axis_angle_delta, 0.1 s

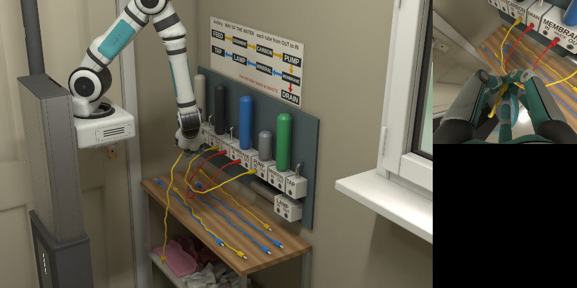R 402 -52 1108, 35 61 -71, -7 -74 -67, 10, tips 0 -11 142, 15 -5 144, 6 11 143, -7 14 144, -13 -6 144. Base. Camera -578 -1834 1956, 48 79 -38, 85 -52 -1

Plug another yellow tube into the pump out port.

position: 2.8 -4.9 -2.4; rotation: -0.22 -0.36 -0.90 11.6; gripper: 2.5; thumb: 0.0 1.9 -1.3; index: -2.3 1.3 -1.8; middle: -1.6 -3.5 -3.9; ring: 0.9 -4.1 -3.7; little: 2.7 3.3 -3.6
base: 0.0 0.0 0.0
